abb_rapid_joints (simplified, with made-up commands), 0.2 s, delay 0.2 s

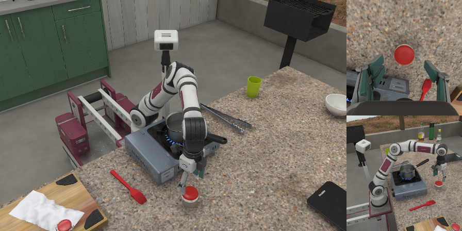R joints -16 32 -55 72 27 88 -49, 899 -150 874, 1 0 -100, 25 -97 0, 88. Torso joints 82. Camera 1395 -636 1719, -61 49 -62, 62 79 2
MoveAbsJ [-16.2,32.4,-54.7,72.0,26.5,87.6,-49.0], v10, fine, tool0;
g_MoveTo 88.4;
Set_torso [81.5];

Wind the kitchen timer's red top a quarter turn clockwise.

MoveAbsJ [-16.6,33.0,-53.8,76.3,26.8,83.0,-49.9], v150, fine, tool0;
g_MoveTo 83.5;
